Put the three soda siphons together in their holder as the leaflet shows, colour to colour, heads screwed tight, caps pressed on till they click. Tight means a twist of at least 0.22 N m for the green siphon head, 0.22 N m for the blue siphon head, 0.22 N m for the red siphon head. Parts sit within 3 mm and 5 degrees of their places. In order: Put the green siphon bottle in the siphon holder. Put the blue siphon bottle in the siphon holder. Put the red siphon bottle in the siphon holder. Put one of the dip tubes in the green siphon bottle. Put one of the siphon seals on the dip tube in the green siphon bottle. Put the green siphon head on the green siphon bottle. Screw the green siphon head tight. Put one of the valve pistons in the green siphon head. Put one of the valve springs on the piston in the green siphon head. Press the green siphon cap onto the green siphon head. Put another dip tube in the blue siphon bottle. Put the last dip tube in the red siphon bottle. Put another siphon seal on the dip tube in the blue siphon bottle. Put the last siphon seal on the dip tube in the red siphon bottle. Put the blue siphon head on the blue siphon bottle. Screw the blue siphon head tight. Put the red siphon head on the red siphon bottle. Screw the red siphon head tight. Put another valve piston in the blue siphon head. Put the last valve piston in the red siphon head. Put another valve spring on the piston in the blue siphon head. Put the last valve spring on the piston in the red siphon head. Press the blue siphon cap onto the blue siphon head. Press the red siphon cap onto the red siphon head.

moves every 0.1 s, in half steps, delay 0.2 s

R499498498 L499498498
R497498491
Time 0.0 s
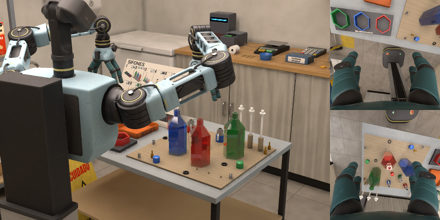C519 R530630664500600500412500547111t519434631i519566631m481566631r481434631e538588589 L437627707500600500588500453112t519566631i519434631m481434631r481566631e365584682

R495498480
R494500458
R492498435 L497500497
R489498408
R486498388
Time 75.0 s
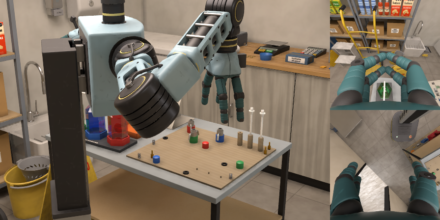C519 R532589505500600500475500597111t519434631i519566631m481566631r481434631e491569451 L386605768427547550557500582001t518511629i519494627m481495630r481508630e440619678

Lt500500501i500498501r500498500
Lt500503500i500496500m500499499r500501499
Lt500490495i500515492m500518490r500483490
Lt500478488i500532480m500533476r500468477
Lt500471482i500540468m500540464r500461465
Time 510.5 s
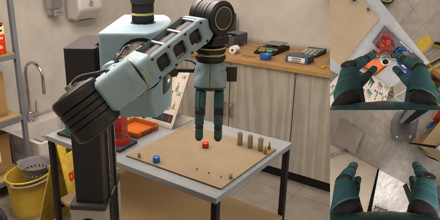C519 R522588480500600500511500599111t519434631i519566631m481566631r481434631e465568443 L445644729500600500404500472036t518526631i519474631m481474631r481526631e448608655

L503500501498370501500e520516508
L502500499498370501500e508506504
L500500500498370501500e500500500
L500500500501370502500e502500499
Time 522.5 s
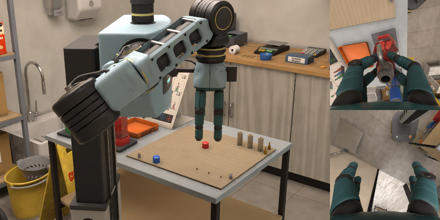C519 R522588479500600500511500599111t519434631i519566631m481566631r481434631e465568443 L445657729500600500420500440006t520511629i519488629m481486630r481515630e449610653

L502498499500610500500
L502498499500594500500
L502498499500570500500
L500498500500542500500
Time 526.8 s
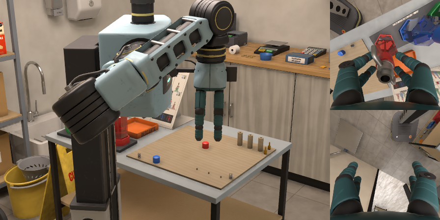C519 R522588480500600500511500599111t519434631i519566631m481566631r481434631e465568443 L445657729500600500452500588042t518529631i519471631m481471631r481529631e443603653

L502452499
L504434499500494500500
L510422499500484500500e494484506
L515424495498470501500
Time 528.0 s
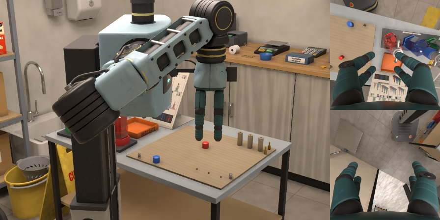C519 R522588479500600500511500599111t519434631i519566631m481566631r481434631e465568443 L456637725500600499406500534042t518529631i519471631m481471631r481529631e444604653

L551504476497414499500e508518493
L550504474497414499500e500508489
L553502471497414499500e496502489
L555502468497414499500e495500487
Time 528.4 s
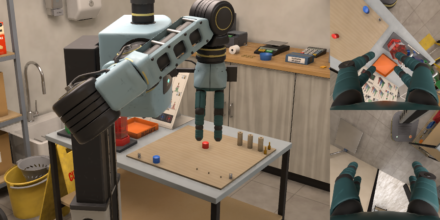C519 R522588480500600500511500599111t519434631i519566631m481566631r481434631e465568443 L464638721500600498401500485042t518529631i519471631m481471631r481529631e446608652

L558502467497414499500e496502489
L562504466497414497500e496502489
L568504465497414497500e497502491
L572504464499414496500e499502492
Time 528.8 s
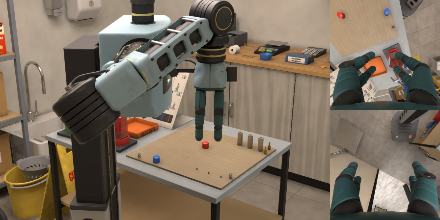C519 R522588479500600500511500599111t519434631i519566631m481566631r481434631e465568443 L473638715501600498420500440042t518529631i519471631m481471631r481529631e446609650

L578504462499414496500e498502494
L582504463499414496500e499500498
L588506461498414494500e508506504
L597506462498414494500e514510510
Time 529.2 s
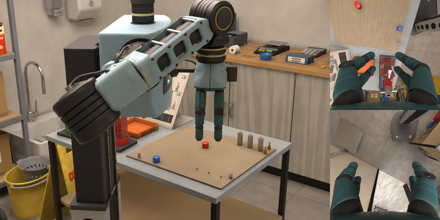C519 R522588479500600500511500599111t519434631i519566631m481566631r481434631e465568443 L485639709503600499459500409042t518529631i519471631m481471631r481529631e445609649

L605510461498414494500e519514517
L613512460499414496500e521510529
L620516462501416496500e534516537
L627520464501420496500e540512547
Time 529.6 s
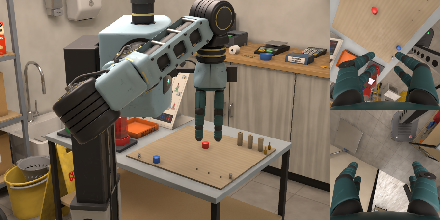C519 R522588479500600500511500599111t519434631i519566631m481566631r481434631e465568443 L502640702505600501507500400042t518529631i519471631m481471631r481529631e448611651

L632524466501424496500e548510558
L636530470501430496500e557506565
L638536475502436495500e567504570
L637542480502444495500e576504571
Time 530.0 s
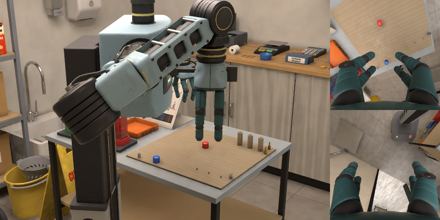C519 R523588479500600500511500599111t519434631i519566631m481566631r481434631e465568443 L523644696506600504550501413042t518529631i519471631m481471631r481529631e456612660

L636548484502452495500e587512561
L633554487502458495500e599518548
L632558490502464495500e606522535
L629564493502470495500e608520524
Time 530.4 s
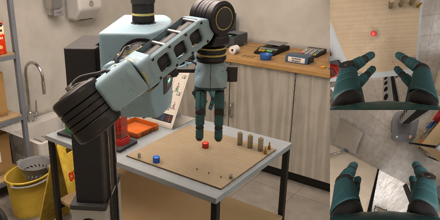C519 R523588480500600500511500599111t519434631i519566631m481566631r481434631e465568443 L546652693505600507574501432042t518529631i519471631m481471631r481529631e471614671

L626570496502476495500e607518516
L623576499502480495500e609522498
L620582503505484496500e612524486
L616586506505488496500e611520478
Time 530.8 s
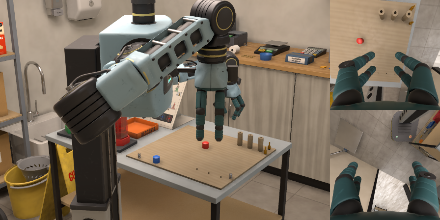C519 R523588479500600500511500599111t519434631i519566631m481566631r481434631e465568443 L567663692505599509584500445042t518529631i519471631m481471631r481529631e489617674

L613592507
L604590508502496495500
L592584508502498495500
L572568507
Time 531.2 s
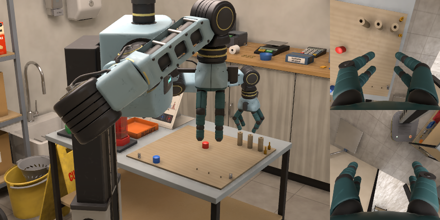C519 R523588479500600500511500599111t519434631i519566631m481566631r481434631e465568443 L586678693505599510587501450042t518529631i519471631m481471631r481529631e509620670

L548548504505500496500
L529530503
L513518502
L507510502
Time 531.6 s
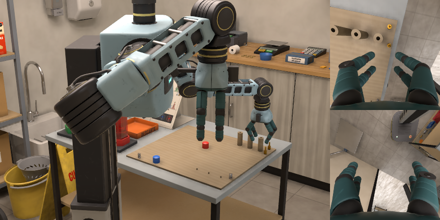C519 R523588479500600500511500599111t519434631i519566631m481566631r481434631e465568443 L596688693506599512587501451042t518529631i519471631m481471631r481529631e521619665

hold
hold
hold
hold
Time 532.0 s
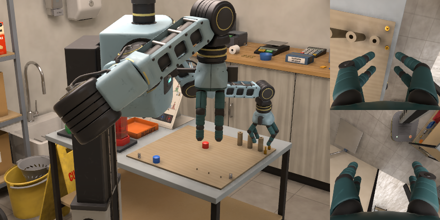C519 R523588479500600500511500599111t519434631i519566631m481566631r481434631e465568443 L598689694507599512587500451042t518529631i519471631m481471631r481529631e522619665

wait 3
L496498499
L494498500
hold
hold
L498500501
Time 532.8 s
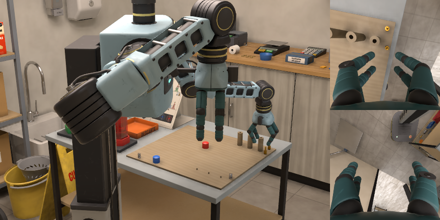C519 R523588479500600500511500599111t519434631i519566631m481566631r481434631e465568443 L597689694507599512587500451042t518529631i519471631m481471631r481529631e522619665

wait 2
L500504500t500496500i500504500m500504500r500496500
L502510499
L504522501t500496500i500504500m500504500r500496500
L507530502t500496500i500504500m500504500r500496500
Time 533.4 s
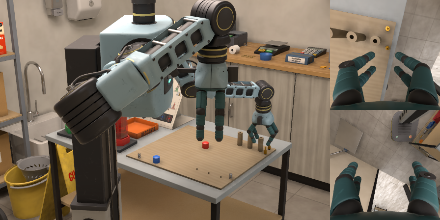C519 R523588479500600500511500599111t519434631i519566631m481566631r481434631e465568443 L597689694507599512587500451039t518527631i519472631m481472631r481528631e522619664

L507536502t500496500i500504500m500504500r500496500
L506538500t500498499i500504499m500505499r500496499
L504534499t500488496i500520493m500520493r500480493
L502526499499500498500t500496499i500507498m500507498r500493498
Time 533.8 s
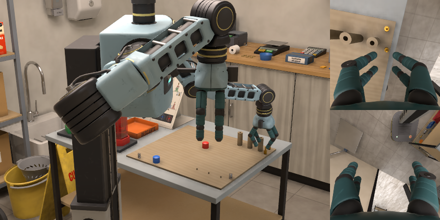C519 R523588479500600500511500599111t519434631i519566631m481566631r481434631e465568443 L599695694507599512587500451029t518522631i519477631m481477631r481523631e526618662

L500516500t500487496i500519493m500519493r500481493
L498510501t500506503i500491504m500491504r500509504
Lm500489504
hold
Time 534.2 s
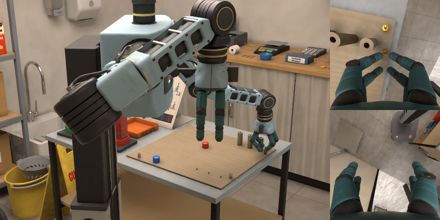C519 R523588479500600500511500599111t519434631i519566631m481566631r481434631e465568443 L599699694507599512587500451005t518512628i519492626m481492626r481509626e529618661

hold
hold
hold
Lt500495500i500505500m500505500r500495500
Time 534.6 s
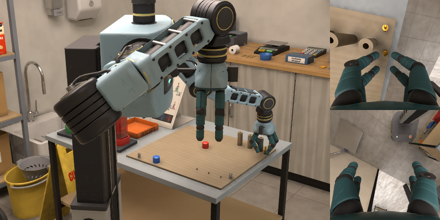C519 R523588479500600500511500599111t519434631i519566631m481566631r481434631e465568443 L599699694507599512587500451026t518521631i519479631m481479631r481521631e529618661

Lm500505500
Lt500495500i500505500m500505500r500495500
Lt500495500i500505500m500505500r500495500
Lt500495500i500505500m500505500r500495500
Lt500495500i500505500m500505500r500495500
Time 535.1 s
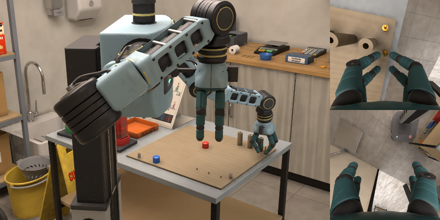C519 R523588479500600500511500599111t519434631i519566631m481566631r481434631e465568443 L599699694507599512587500451016t518516631i519484631m481483631r481516631e529618661

Lt500495500i500505500m500505500r500495500
Lt500495500i500505500m500505500r500495500
Lt500495500i500505500m500505500r500495500
Lt500499500i500501500m500505500r500495500
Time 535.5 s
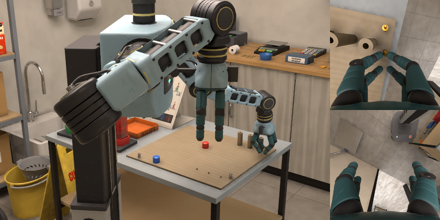C519 R523588479500600500511500599111t519434631i519566631m481566631r481434631e465568443 L599699694507599512587500451006t518511631i519489631m481488631r481511631e529618661

L498500501t500498499i500502499m500503500r500497500
Lt500495498i500507497m500504498r500496498
Lt500492496i500512494m500509495r500491495
Lt500491496i500514494m500510494r500490494
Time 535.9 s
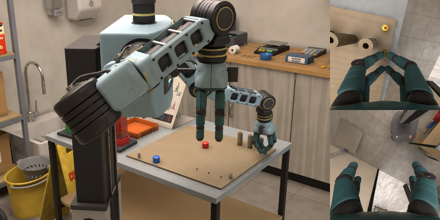C519 R523588479500600500511500599111t519434631i519566631m481566631r481434631e465568443 L599699694507599512587500451003t518509632i519490632m481493631r481507632e529618661

Lm500510495r500490495
hold
L497496499
L497490499
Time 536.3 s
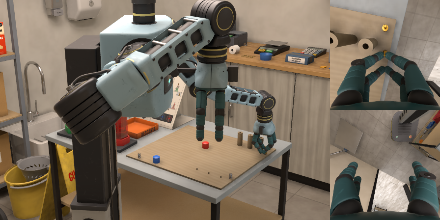C519 R523588479500600500511500599111t519434631i519566631m481566631r481434631e465568443 L599700694507599512587500451000t518507631i519491631m481494630r481506630e529618661

L496478499
L494464502
L484448503500498500500
L471432508500494500500
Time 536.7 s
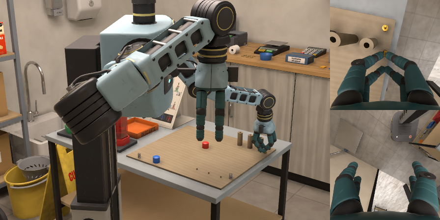C519 R523588479500600500511500599111t519434631i519566631m481566631r481434631e465568443 L599697694507599512587500451000t518507631i519491631m481494630r481506630e527618662

L447422512500492500500e427506538
L423422516498488501500e409504542
L402428522498484501500e396500543
L386440525499480503500
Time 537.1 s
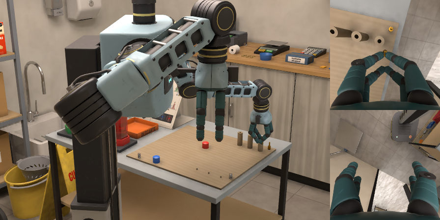C519 R523588479500600500511500599111t519434631i519566631m481566631r481434631e465568443 L592685696507599513589499454000t518507631i519491631m481494630r481506630e515620667

L376448526499478503500
L370454528499478503500
L368456529499478503500
L368458529499478503500
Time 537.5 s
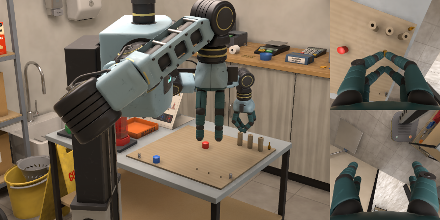C519 R523588480500600500511500599111t519434631i519566631m481566631r481434631e465568443 L576677700506599513593499464000t518507631i519491631m481494630r481506630e501620672

L367458532501478502500e395488486
L367458532501478502500e400486480
L367458532501476502500e406484474
L366458530499476503500e412484467
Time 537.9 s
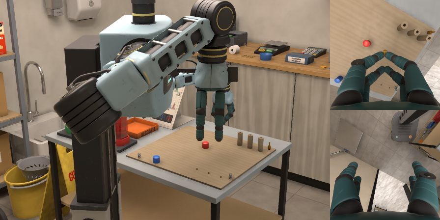C519 R523588480500600500511500599111t519434631i519566631m481566631r481434631e465568443 L552669705505599513597499477000t518507631i519491631m481494630r481506630e478619670

L366458530499476503500e417484463
L367460532499478503500e423482461
L367460532499478503500e429480461
L369460531501478502500e435478459
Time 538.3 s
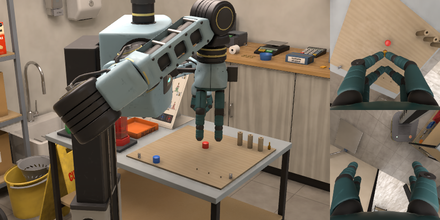C519 R523588480500600500511500599111t519434631i519566631m481566631r481434631e465568443 L533662710503599513599498488000t518507631i519491631m481494630r481506630e467617666

L369458531501476502500e441476459
L367458532501476502500e446476462
L367458532499476503500e451474464
L369460531499478503500
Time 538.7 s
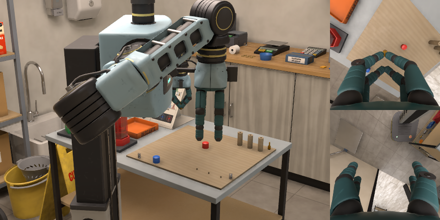C519 R523588479500600500511500599111t519434631i519566631m481566631r481434631e465568443 L511655715501599514600499501000t518507631i519491631m481494630r481506630e455613659

L369458531499478503500
L369458531501478502500
L371458530501478502500
L371458530501478502500e469468485
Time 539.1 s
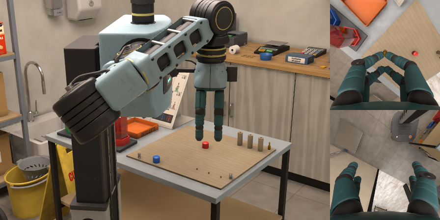C519 R522588479500600500511500599111t519434631i519566631m481566631r481434631e465568443 L487647722499599513599499515000t518507631i519491631m481494630r481506630e446608652

L371458530501478502500e470464492
L371458532501476502500e482476498
L371462532501476502500e493486505
L371468532501478502500
